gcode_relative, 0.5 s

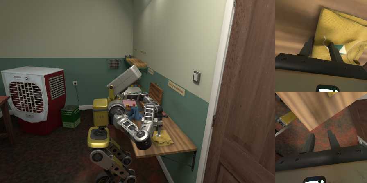R 268 -242 912, 1 0 -100, 94 -33 1, 38. L 419 -6 776, -1 -8 -100, 2 -100 8, 49. Base. Camera -30 -1246 1570, 19 93 -31, 98 -19 3

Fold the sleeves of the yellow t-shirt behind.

T2 G91 G1 X-0.2 Y0.2 Z-3.5
